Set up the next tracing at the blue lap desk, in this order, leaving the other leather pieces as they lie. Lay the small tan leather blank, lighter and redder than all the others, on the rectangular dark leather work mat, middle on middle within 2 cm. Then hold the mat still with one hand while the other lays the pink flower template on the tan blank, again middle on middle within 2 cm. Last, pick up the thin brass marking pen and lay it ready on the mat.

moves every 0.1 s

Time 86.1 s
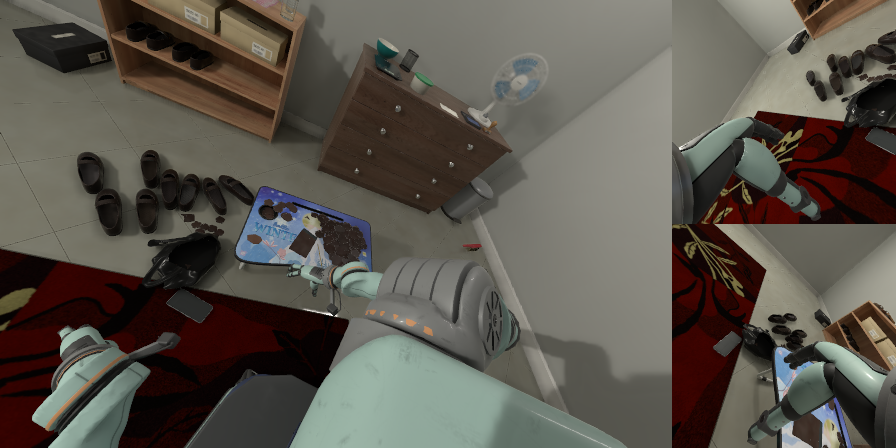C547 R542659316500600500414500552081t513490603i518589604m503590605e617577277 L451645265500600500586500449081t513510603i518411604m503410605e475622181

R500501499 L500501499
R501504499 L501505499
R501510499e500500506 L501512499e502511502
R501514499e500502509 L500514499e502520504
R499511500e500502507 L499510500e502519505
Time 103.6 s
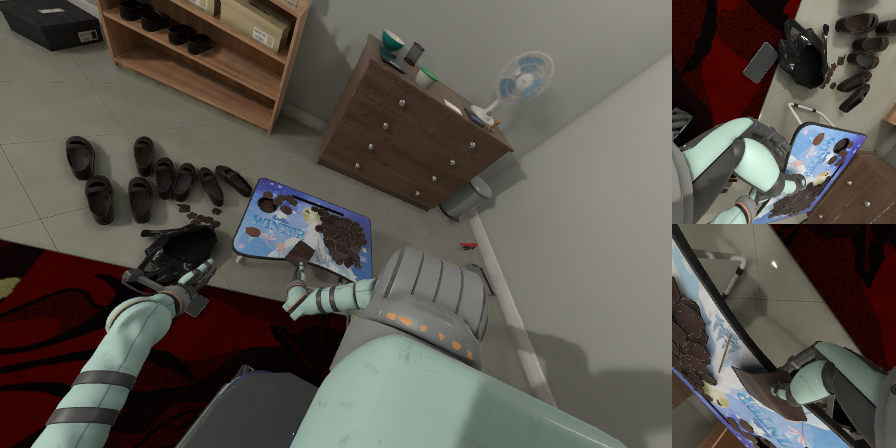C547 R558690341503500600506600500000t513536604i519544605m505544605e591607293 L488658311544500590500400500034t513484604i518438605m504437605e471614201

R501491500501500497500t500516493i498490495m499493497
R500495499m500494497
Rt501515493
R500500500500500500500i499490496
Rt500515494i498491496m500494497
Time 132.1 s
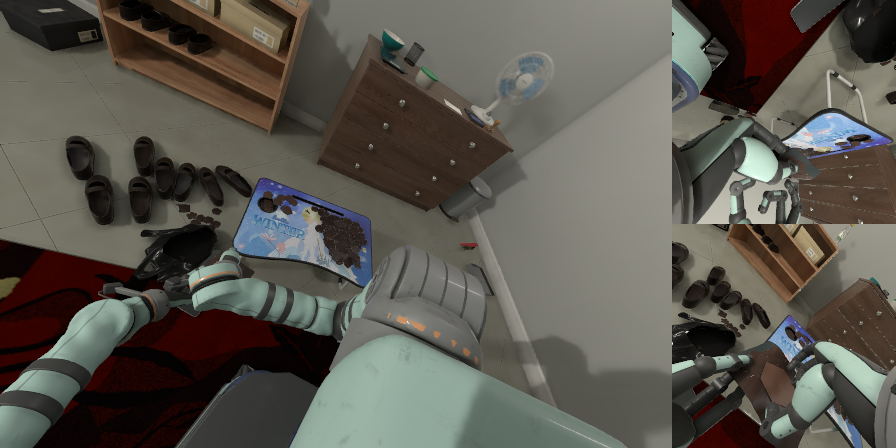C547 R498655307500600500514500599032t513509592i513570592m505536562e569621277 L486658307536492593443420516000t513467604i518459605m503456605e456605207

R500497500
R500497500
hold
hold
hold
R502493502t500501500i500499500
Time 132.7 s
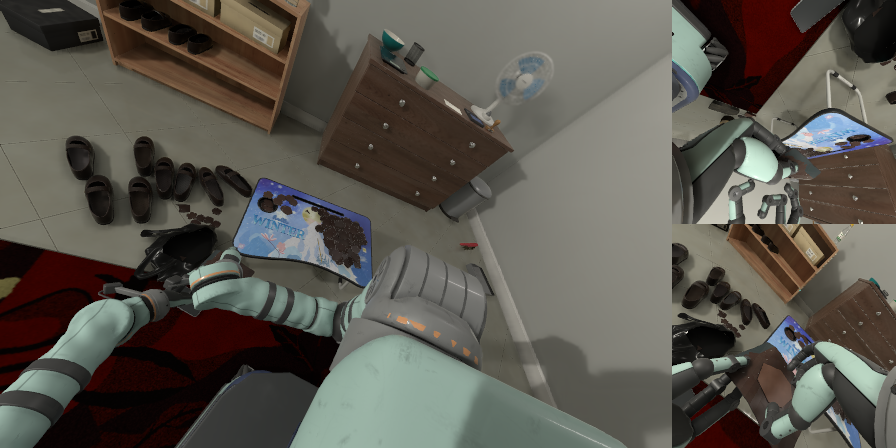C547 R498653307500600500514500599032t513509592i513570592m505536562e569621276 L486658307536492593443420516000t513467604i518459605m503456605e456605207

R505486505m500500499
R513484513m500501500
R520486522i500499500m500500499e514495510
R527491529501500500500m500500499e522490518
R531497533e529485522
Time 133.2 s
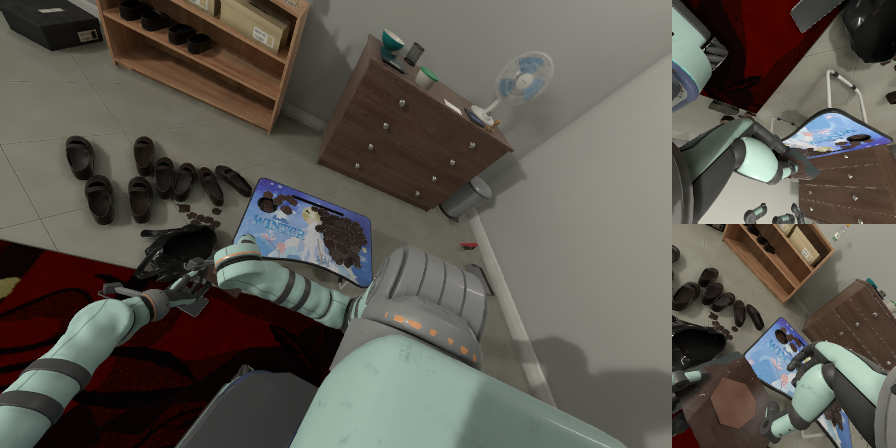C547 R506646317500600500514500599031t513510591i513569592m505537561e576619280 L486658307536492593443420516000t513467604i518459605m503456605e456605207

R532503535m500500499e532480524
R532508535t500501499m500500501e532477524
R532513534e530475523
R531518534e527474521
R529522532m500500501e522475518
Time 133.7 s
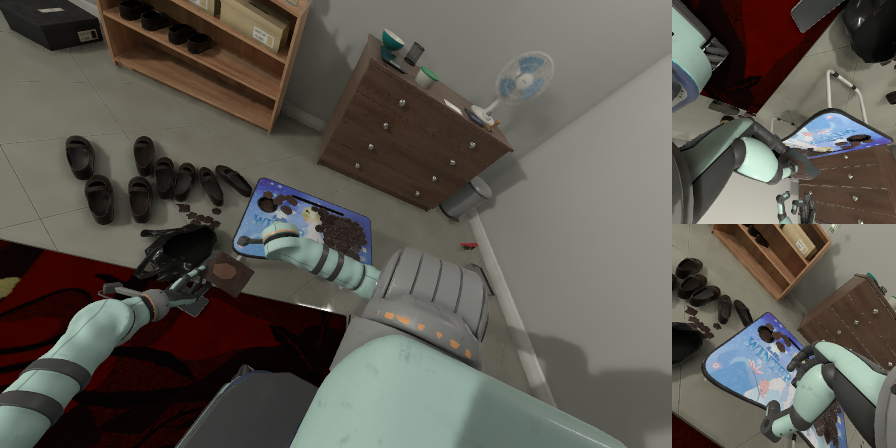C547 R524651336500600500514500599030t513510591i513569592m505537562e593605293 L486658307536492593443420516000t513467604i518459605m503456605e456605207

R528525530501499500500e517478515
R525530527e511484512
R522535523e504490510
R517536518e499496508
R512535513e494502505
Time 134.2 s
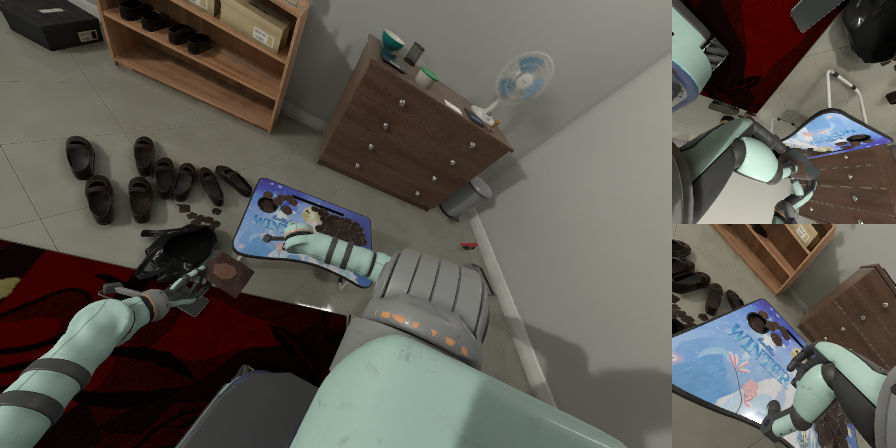C547 R537668350500600500513500599030t513511591i513569592m505537562e598598299 L486658307536492593443420516000t513467604i518459605m503456605e456605207

R507531507e492505502
R504526503
R502519501
R501513500
R500506500500500500500
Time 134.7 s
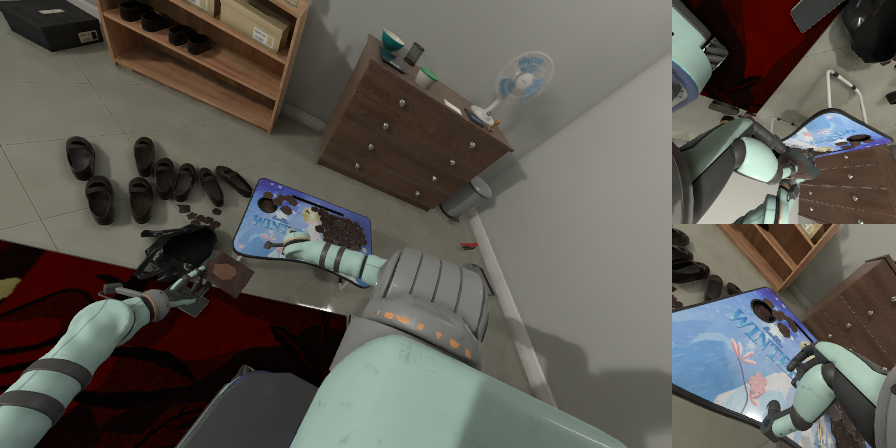C547 R539681353500600500513500599030t513511591i513569592m505537562e594602299 L486658307536492593443420516000t513467604i518459605m503456605e456605207

Lt503486495
hold
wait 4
R500500500
hold
hold
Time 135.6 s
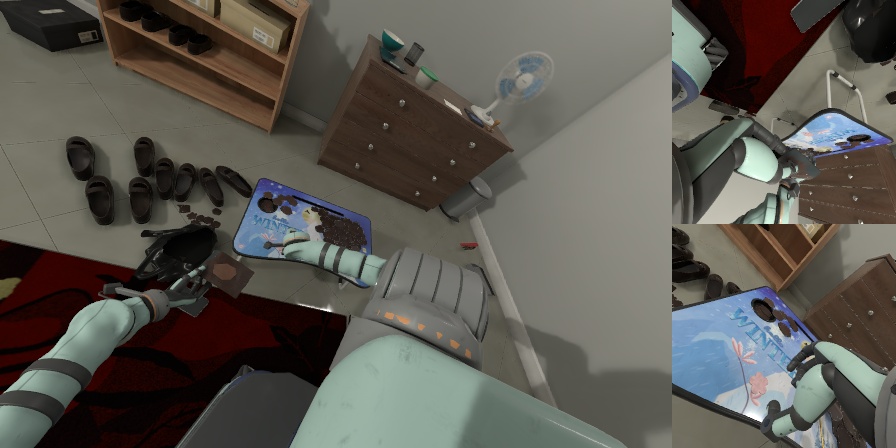C547 R539681353500600500513500599030t513511591i513569592m505537562e593602299 L486658307536492593443420516000t513467604i518459605m503456605e456605207

R499508504
R499517509
R499521510500499500500
R500520508
R500518506
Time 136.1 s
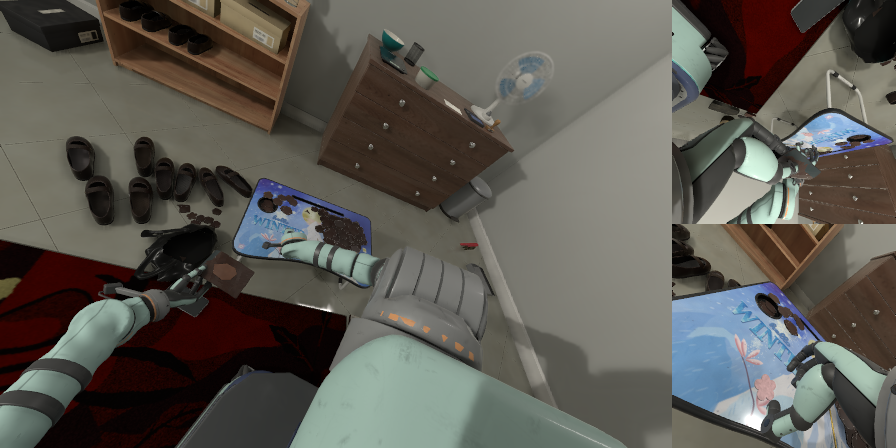C547 R538689357500600500512500599030t513511591i513569592m505537562e588605301 L486658307536493593443420516000t513467604i518459605m503456605e456605207

R500517504
R500515502500499500500
R500512500e495501504
R500509499
R500507500
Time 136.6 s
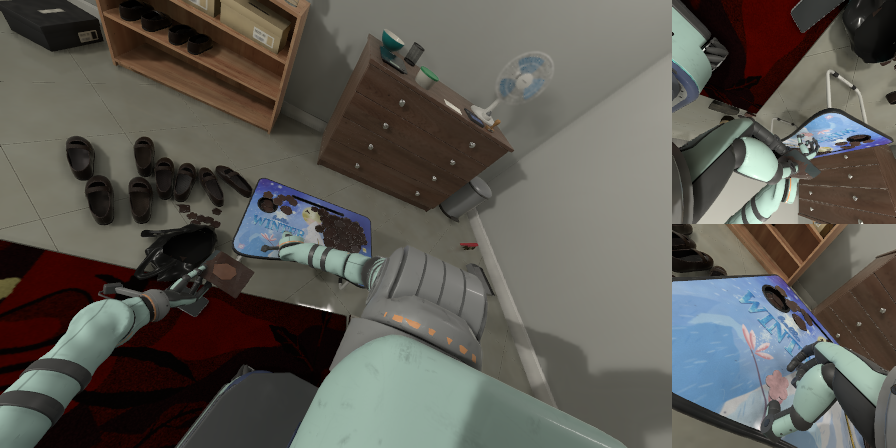C547 R538697358500600500511500599030t513511591i513569592m505537562e583607302 L486658307536493593443420516000t513467604i518459605m503456605e456605207

R500504500
hold
hold
R500502500
hold
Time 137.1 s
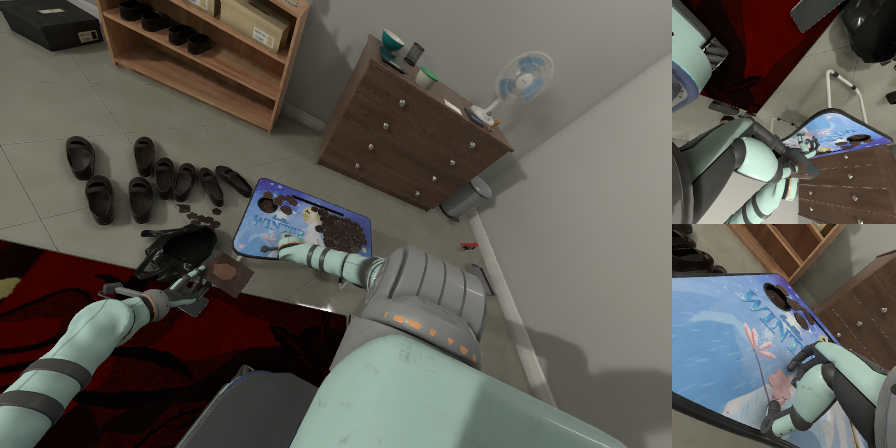C547 R538698358500600500511500599029t513511591i513568591m505537562e582607302 L486658307536492593443420516000t513467604i518459605m503456605e456605207

R500502499
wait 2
Rt501505500i501495500
hold
R500502500
R500502500t500503500i500495500
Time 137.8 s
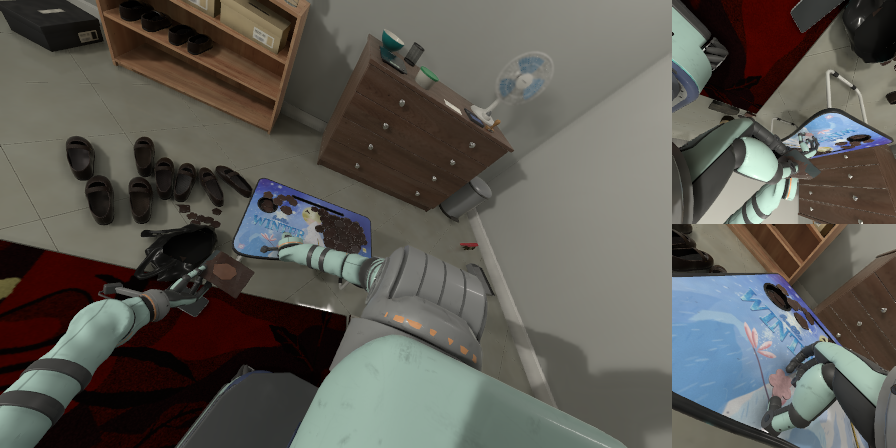C547 R538698358500600500511500599023t513515591i514564591m505537562e582608302 L486658307536492593443420516000t513467604i518459605m503456605e456605207

Rt500502500i500495500
R500502499
Rt500502500i500495500
R500503499t501502500
Rt501500500i500500501
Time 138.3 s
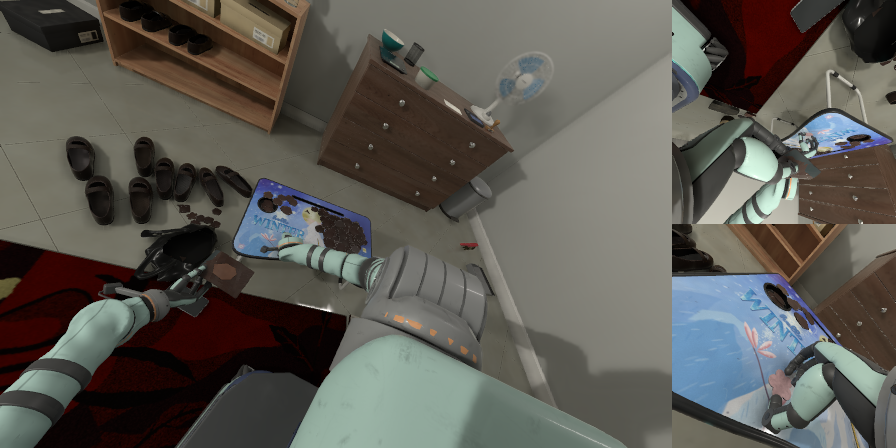C547 R538698358500600500511500599019t513516590i514560591m505537562e582608302 L486658308536492593443420516000t513467604i518459605m503456605e456605207

R500502499t500501500i500498500m500500499
Rm500500497
Rt500503499i501496499
R500503499m500500497
Rm500500497
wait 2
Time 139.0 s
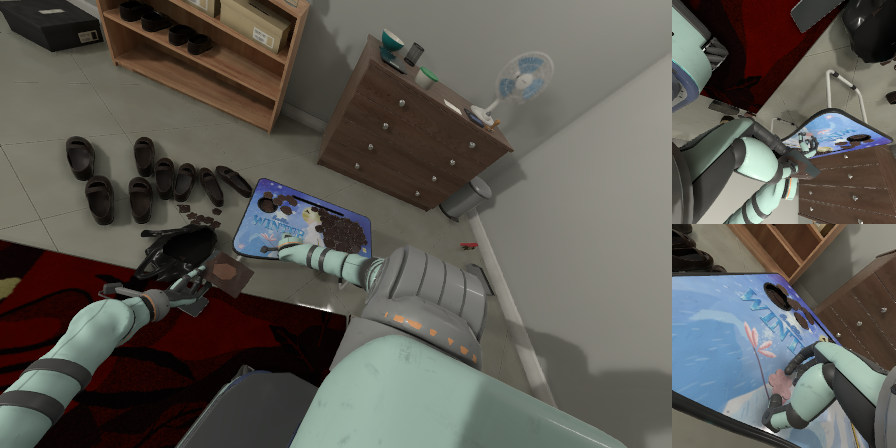C547 R538698358500600500511500599019t514517590i514560591m505537558e582608302 L486658308536492593443420516000t513467604i518459605m503456605e456605207

R500497500m500500498
R500492500t500502500i500496500
R500485500t500501500m500500499
R500480500
R500478500m500500501
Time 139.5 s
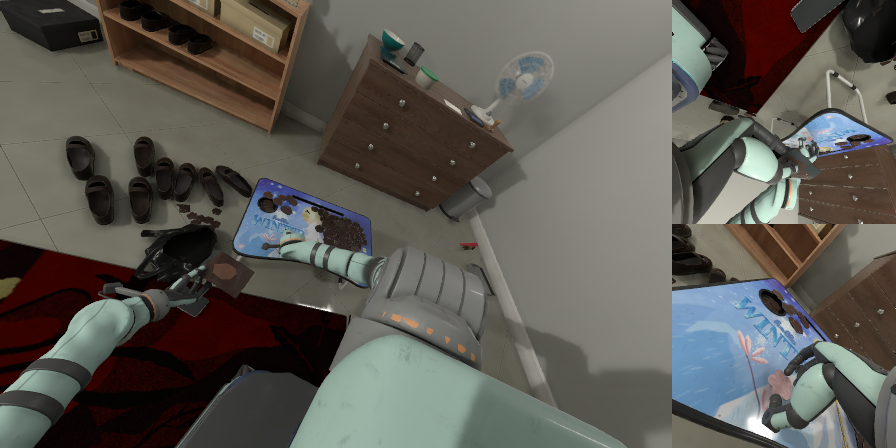C547 R538692358500600500511500599019t514517591i514560592m505537556e586605302 L486658307536492593443420516000t513467604i518459605m503456605e456605207

R500480499
R500488499
R500496500
hold
hold
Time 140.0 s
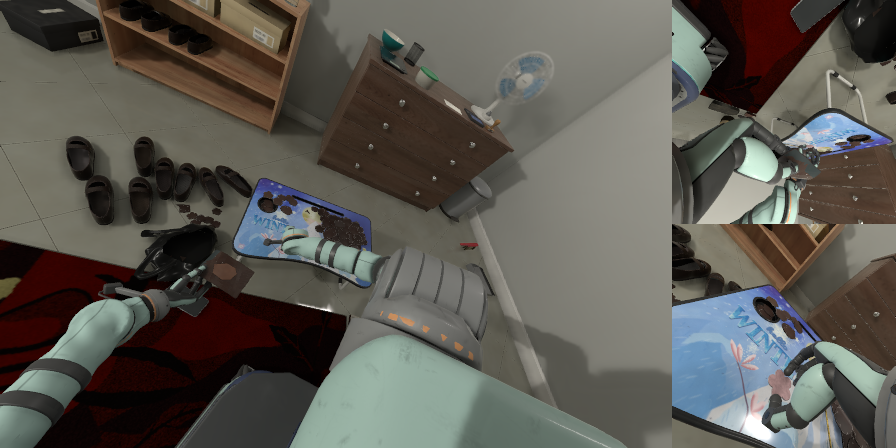C547 R538686358500600500511500599019t514517591i514560592m505537557e589603302 L486658307536492593443420516000t513467604i518459605m503456605e456605207

R500494499
R500487499e508491504
R499480498e510489504
R497474496e512489502
R495469493e512490501
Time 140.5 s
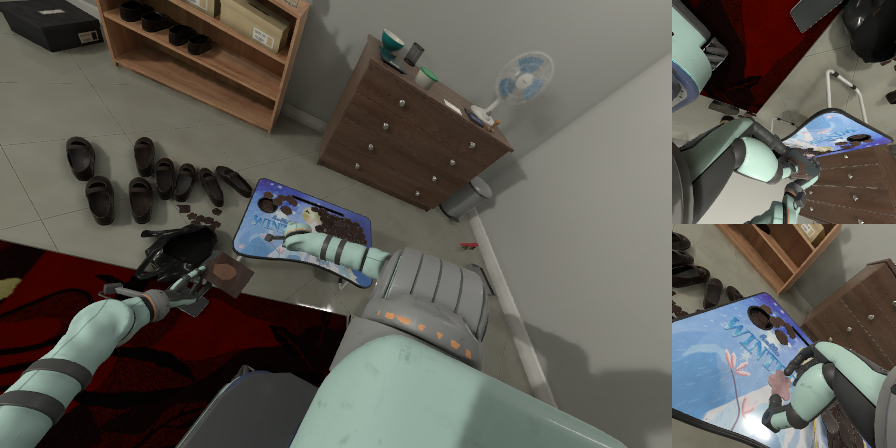C547 R537676357500600500511500599019t514517591i514560592m505537557e593600302 L486659307536492593443420516000t513467604i518459605m503456605e456605207

R492465490e511491500
R488465486e508494498
R486466482500501500500e504498497
R483469479
R481472476
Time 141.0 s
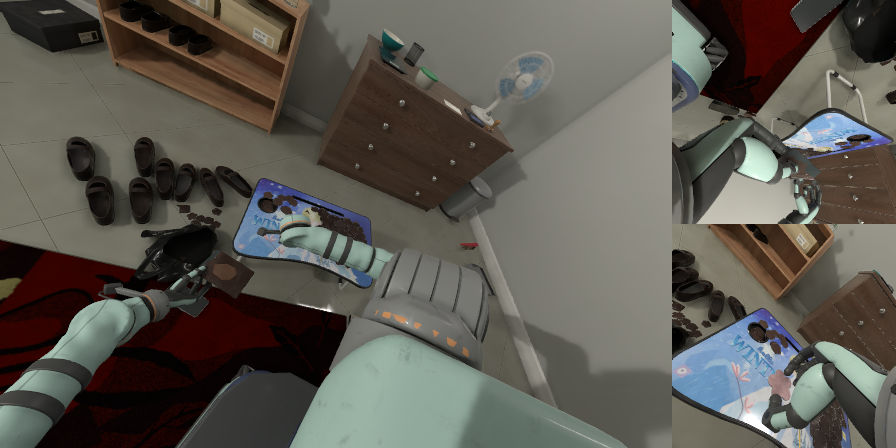C547 R530657348500600500512500599019t514517591i514560592m505537557e597598301 L486659308536492593443420516000t513467604i518459605m503456605e456605207

R479476473
R477479472
R476483471e482520489
R475485470e478522487
R475489469e474524483 Lt502485494i498513493m501504498
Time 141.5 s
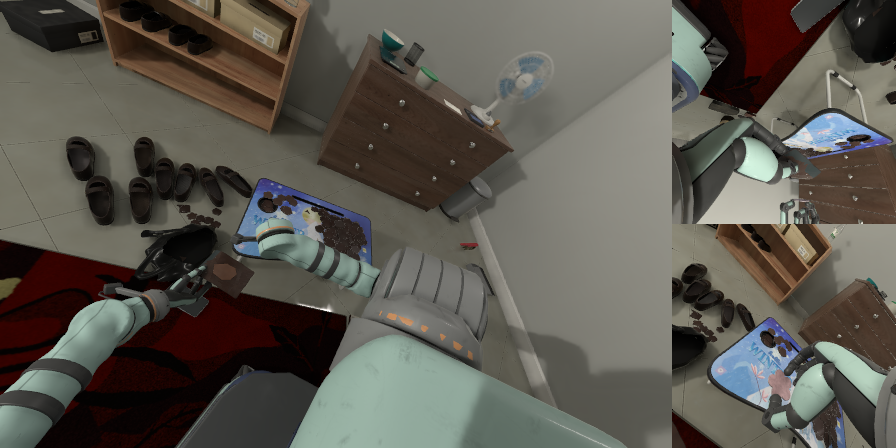C547 R517646332500600500512500599019t514517591i514560592m505537557e589608294 L486658308536492593443420516000t513467604i518459605m503456605e456605207

R475492468e471524479
R475496469e470522478
R477499470e471519479
R479502473e475515481
R481505476500501501500e477512483
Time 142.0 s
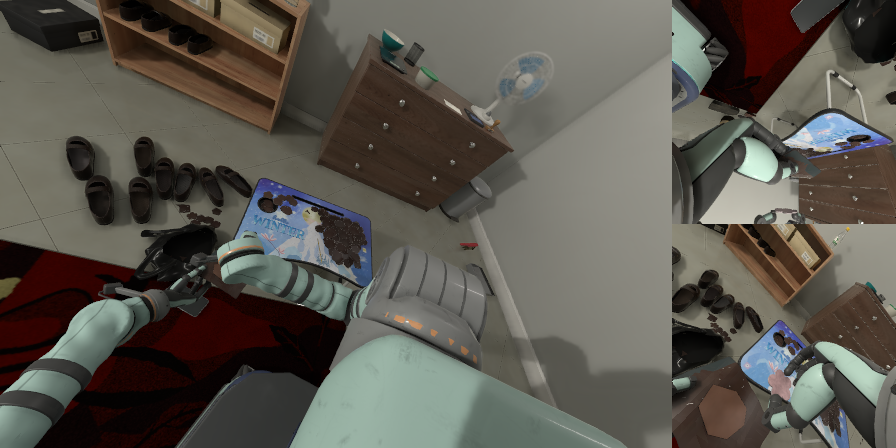C547 R504645316500600500512500599019t514517591i514560592m505537557e575618283 L486658308536492593443420516000t513467604i518460604m504456605e456605207

R483508478e481509486
R486511481e485506489
R489513486e490503494
R493515491e494502498
R497514495e497501501
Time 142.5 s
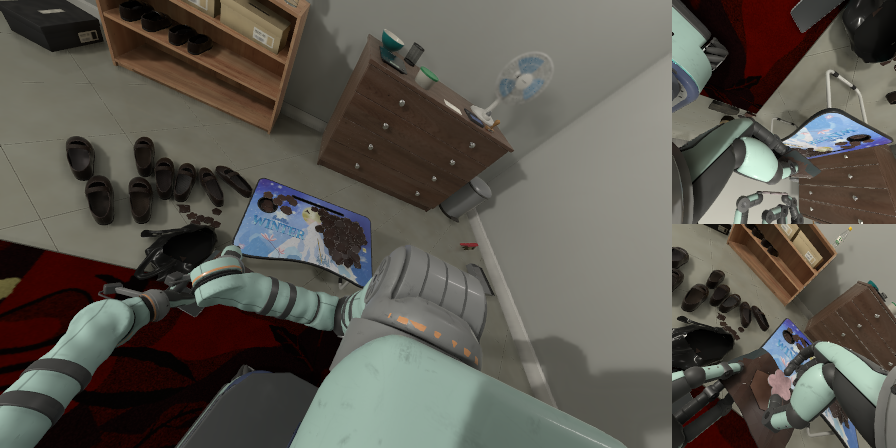C547 R498651308500600500513500599019t514517591i514560592m505537557e569621279 L486658308536492593443420516000t513467604i518460604m504456605e456605207

R499513498e499500503
R500510499e500499503
R500507499t499501499
R500504499
hold
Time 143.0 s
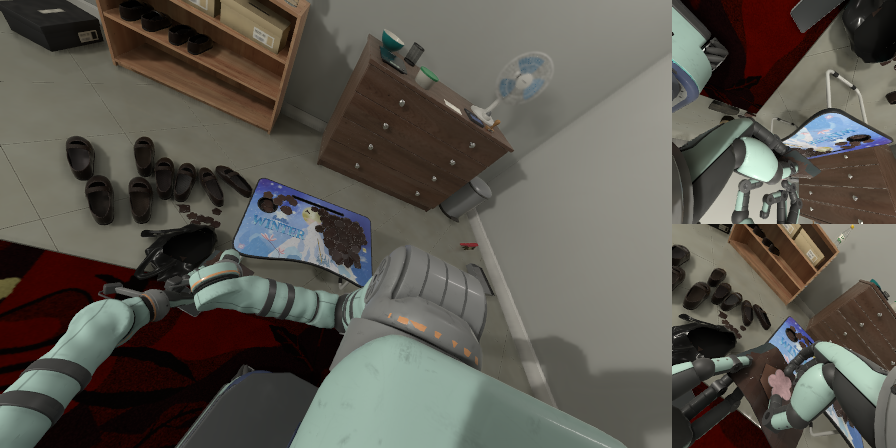C547 R498655308500600500513500599019t513517591i514560592m505537557e570620281 L486658308536492593443420516000t513467604i518460604m504456605e456605207

R500501500
Lt504485494i498512494
hold
R500502499
R500503499
hold
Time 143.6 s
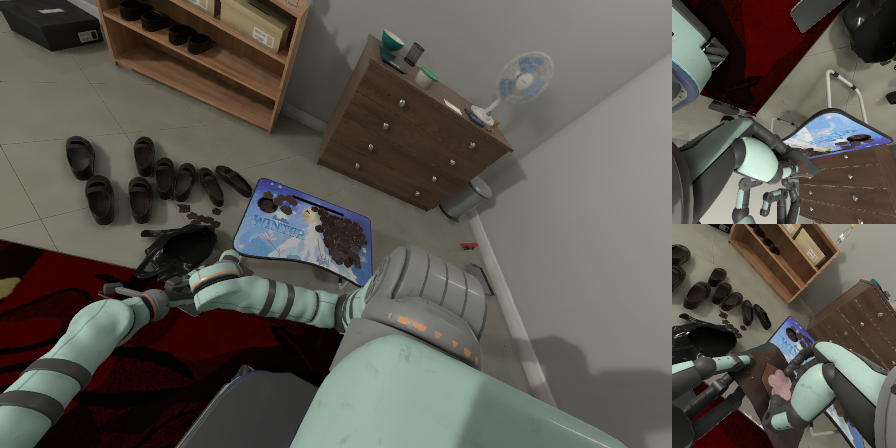C547 R497656308499600500513500599019t513517591i514560592m505537557e570620281 L486658308536492593443420516000t514467604i519460605m504456605e456605207

hold
hold
R501501500i501498499
Rt501500500i500499500
Rt500499500i500501500
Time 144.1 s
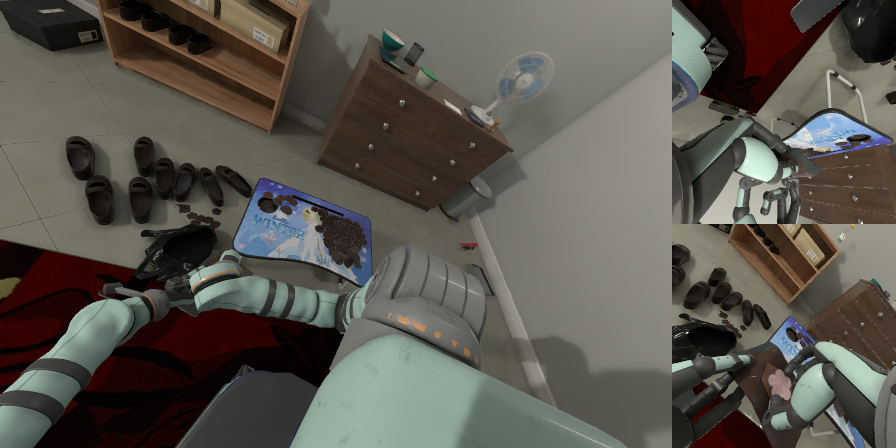C547 R498656308499600500513500599019t513517591i514560592m505537557e570620281 L486658308536492593443420516000t514467604i519460605m504456605e456605207

Rt500498500i500502500
Rt499497500i499503500
Rt499493500i499508500m500500502
Rt500495500m500500504
Rt499497500m500500504
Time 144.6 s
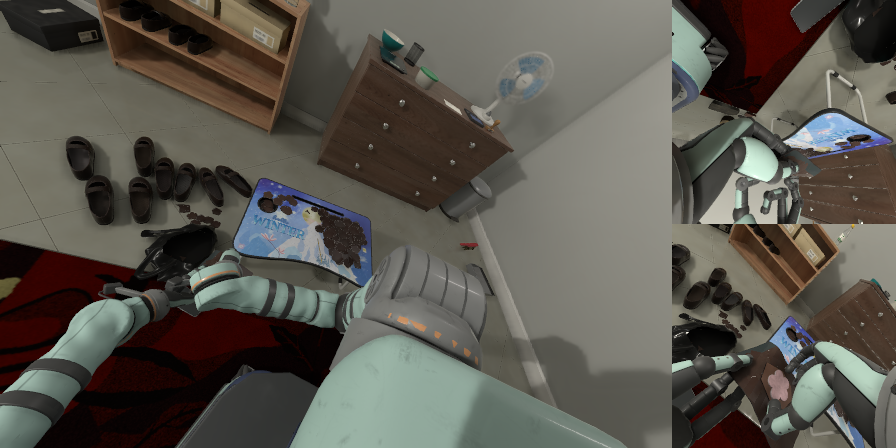C547 R498656308499600500513500599028t513511591i513566592m505537559e570620281 L486658308536492593443420516000t514467604i519460605m504456605e456605207

Rt500499499i500502499m500500503
Rm500500502
Rt501500500
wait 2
R500499500
R500497500
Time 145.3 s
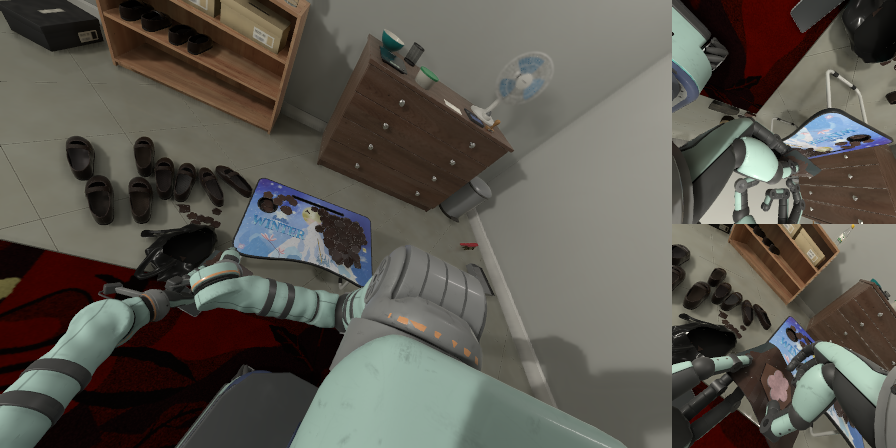C547 R498655308499600500513500599029t513510591i513568591m505537562e570620281 L486658308536492593443420516000t514467604i519460605m504456605e456605207

R500495499
R500496499
hold
hold
hold
R502492500500499498500
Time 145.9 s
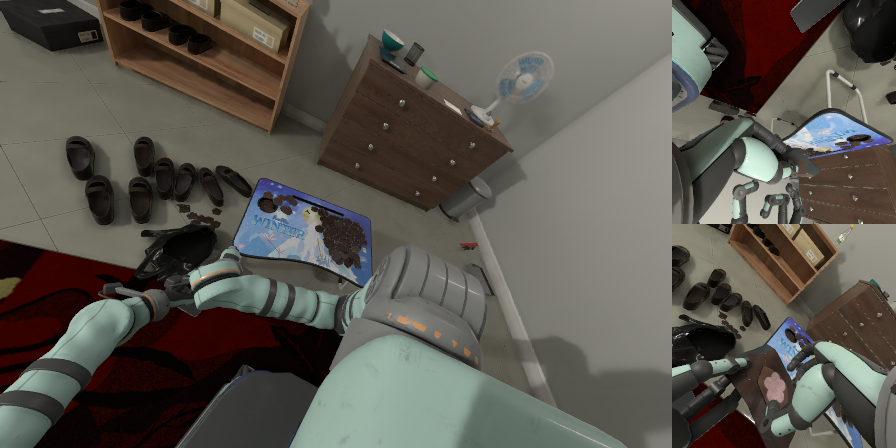C547 R498654308499600500513500599029t513510591i513568591m505537562e569621280 L486658307536492593443420516000t514467604i519460605m504456605e456605207

R503484501500497496500
R503485501499493493500
R502489501499489489500
R502492501500486487500e492501507
R503494501501485488500
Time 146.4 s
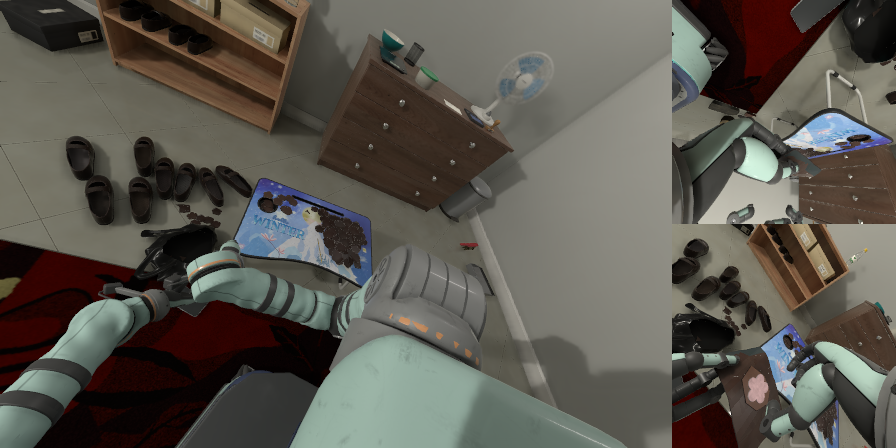C547 R499646309515599500496500600029t513510591i513568591m505537562e567621280 L486658308536492593443420516000t514467604i519460605m504456605e456605207

R503495501501485489500
R503496501501485489500
R504496500502484490500
R505496500503483491500
R505496500504483493500e508491522
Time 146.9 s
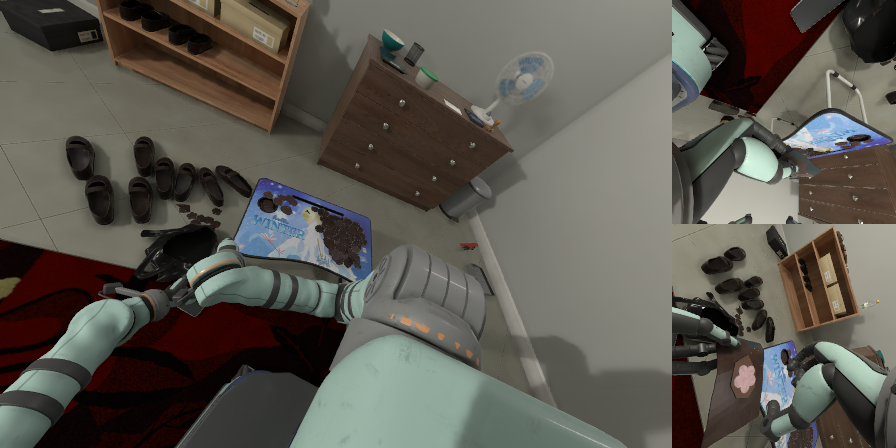C547 R502643310533594511467500594029t513510591i513568591m505537562e569619288 L486658307536492593443420516000t514467604i519460605m504456605e456605207

R505497500504483493500e508489525
R505497500505483494500e508487525
R506497499506484495500e509485525
R507497499507484495500
R507498500508484495500
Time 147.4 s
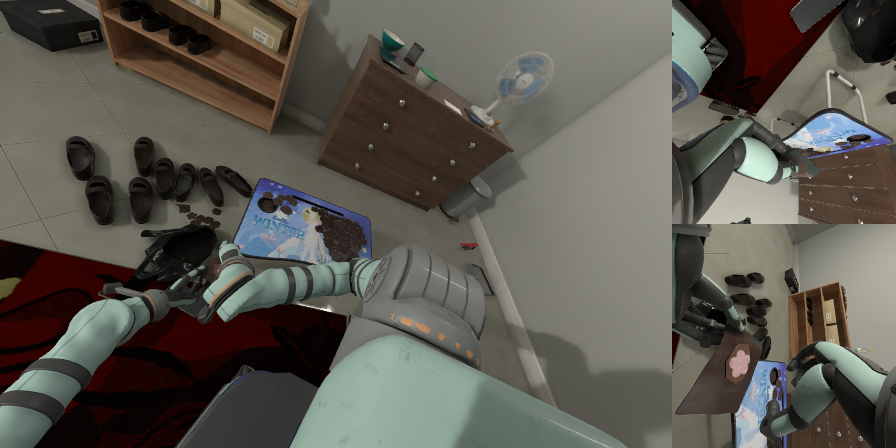C547 R505641311536587533438496578029t513510591i513568591m505537562e574611303 L486658308536492593443420516000t514467604i519460605m504456605e456605207

R506499499508484496500
R507499499509484496500
R507498499510485496500
R508499499510485497500e500481522
R508500500511486497500e499481521 Lt504485494m500505498
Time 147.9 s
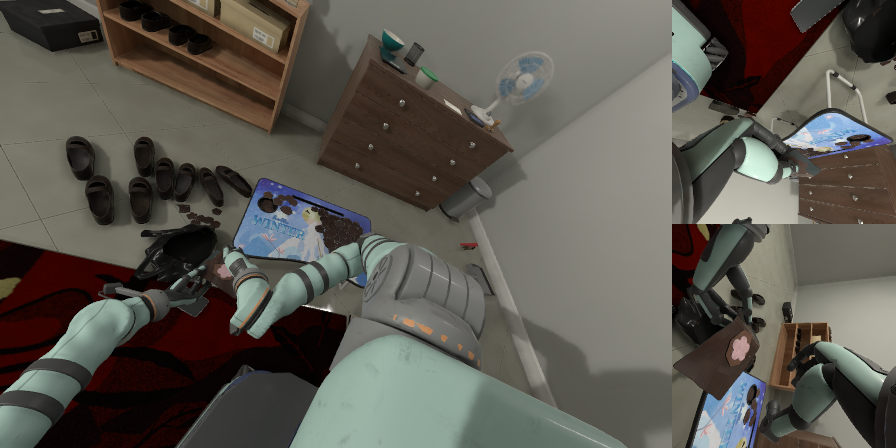C547 R509640311529576558417489555029t513510591i513568591m505537562e576600315 L486658307536492593443420516000t514467604i519460605m504456605e456605207

R508500500512486497500
R508500499512486497500
R508500499512487497500
R508501500513487497500
R508501500514487496500
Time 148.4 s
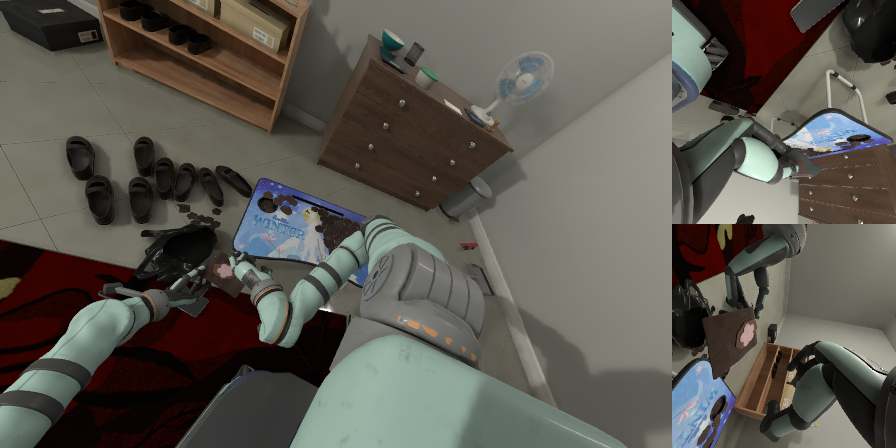C547 R513639312514558580405484528029t513510591i513568591m505537562e576593322 L486658307536492593443420516000t514468604i519460605m504456605e456605207

R509501499514488496500
R509502499514488497500
R508502500514488497500e495491508
R508502500514489496500e495492508
R509503500514489496500
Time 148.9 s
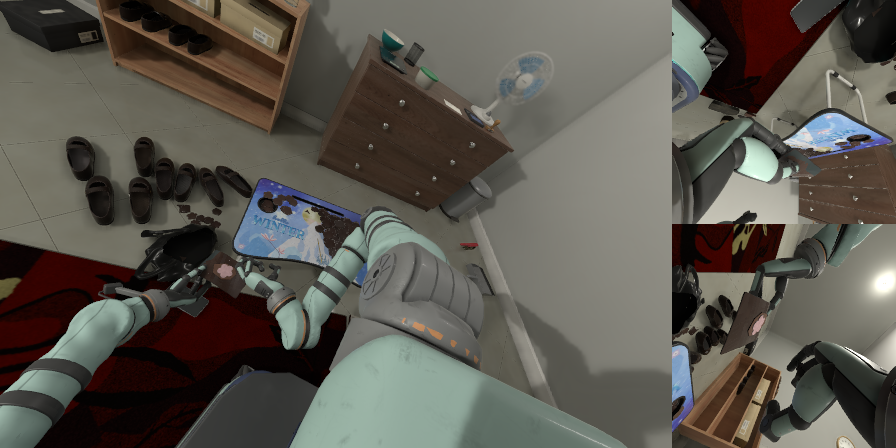C547 R517639313497534594401487501029t513510591i513568591m505537562e574589326 L486658308536492593443420516000t514468604i519460605m504456605e456605207

R509503500515489496500
R509503501515489496500
R509504501515489496500
R509504500515490495500
R508504500515490495500 L500501500500500499500
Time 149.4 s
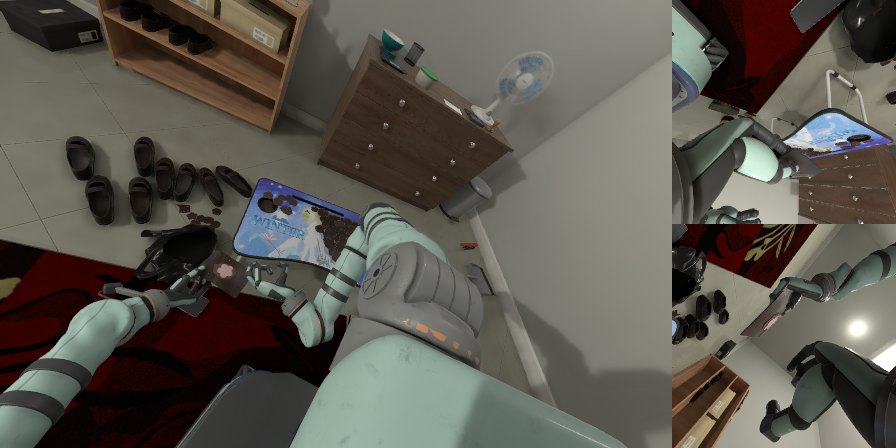C547 R521639313478508597403499478029t513510591i513568591m505537562e573588327 L486658307536492593443420516000t514468604i519460605m504456605e456605207

R508504501515490495500e494496505 L500501500500500498500
R509504501515490495500e494496505 L500501500500500497500
R509504501515491495500e495496504 L500501500500499497500
R508505501515491495500 L500501500501500497500
R508505501515491494500 L500501500501500496500
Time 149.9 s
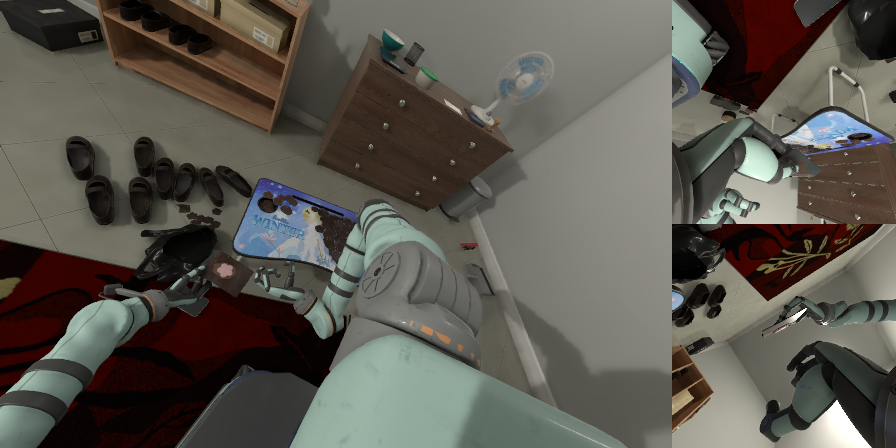C547 R525640314459483590409516462029t513510591i513568591m505537562e571587328 L486658308535490593439423515000t514468604i519460605m504456605e458605208

R508506501515491494500 L500502500500500496500
R508506501516491494500 L500501500500500497500
R507506501516491494500 L499501500501500498500
R507506500515491494500 L500501500501500498500
R507507500515492493500 L500501500
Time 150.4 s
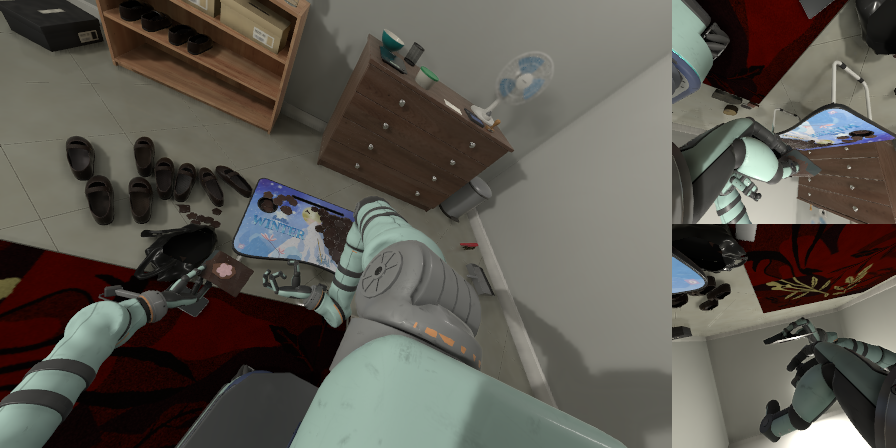C547 R528643314441465573420539455029t513510591i513568591m505537562e569587329 L486658307535488593434426515000t514468604i519460605m504456605e460606209

R506507501515492493500
R505507501515492493500e489497505
R504507500516492493500
R504508500516492493500
R503508500515493492500
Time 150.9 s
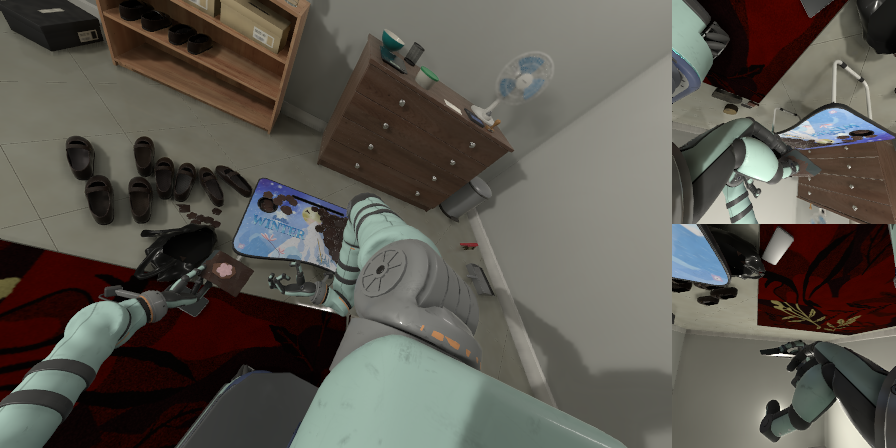C547 R531646314426455550434562458029t513510591i513568591m505537562e564587330 L486658307534488593434426515000t514468604i519460605m504456605e460606208

R502508500515493492500e496493505
R501508500515493492500e500492505
R500507500516493492500e501490505
R499507500516493492500e501489506
R498507499515493491500e501488506
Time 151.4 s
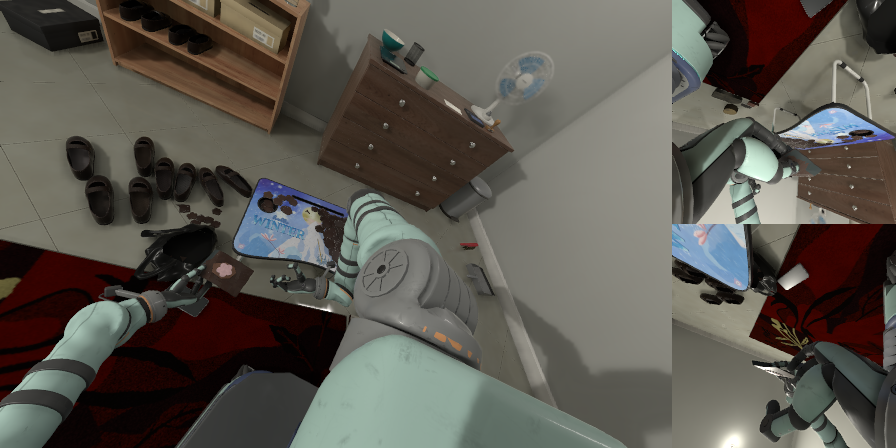C547 R531650313414456526450582472029t513510591i513568591m505537562e564585332 L486658307534488593434426515000t514468604i519460605m504456605e460606208

R498506499515493491500e502487506
R498505500515494491500e503485506
R497506499515494491500e501486507
R496506499515494490500e500486507
R495506498516494490500e499486507
